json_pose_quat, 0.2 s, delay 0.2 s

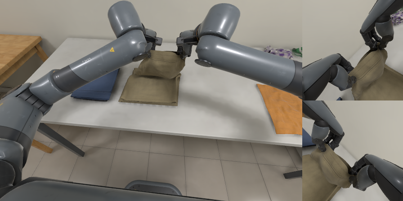R 603 -73 995, 16 4 -99, 96 24 17, 0, tips 17 44 121, 25 59 125, 6 57 124, -13 52 121. L 604 62 992, 17 -3 -99, -96 23 -17, 0, tips 16 -43 121, 24 -56 125, 6 -57 124, -13 -50 121. Base. Head 6 53. Camera 125 7 1310, 60 6 -80, 10 -100 0
{"right": {"position": [0.603, -0.073, 0.995], "rotation": [0.051, 0.615, 0.784, 0.068], "gripper": 0.000, "thumb": [0.017, 0.044, 0.121], "index": [0.025, 0.059, 0.125], "middle": [0.006, 0.057, 0.124], "ring": [-0.013, 0.052, 0.121]}, "left": {"position": [0.604, 0.062, 0.992], "rotation": [0.058, -0.615, 0.784, -0.062], "gripper": 0.000, "thumb": [0.016, -0.043, 0.121], "index": [0.024, -0.056, 0.125], "middle": [0.006, -0.057, 0.124], "ring": [-0.013, -0.050, 0.121]}, "base": [0.000, 0.000, 0.000], "head": [0.100, 0.921]}

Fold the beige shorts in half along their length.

{"right": {"position": [0.566, -0.076, 0.974], "rotation": [0.069, 0.613, 0.782, 0.092], "thumb": [0.020, 0.063, 0.112], "index": [0.024, 0.042, 0.118], "middle": [0.006, 0.050, 0.121]}, "left": {"position": [0.568, 0.062, 0.971], "rotation": [0.076, -0.614, 0.781, -0.089], "thumb": [0.020, -0.062, 0.112], "index": [0.023, -0.040, 0.117], "middle": [0.006, -0.049, 0.120]}}
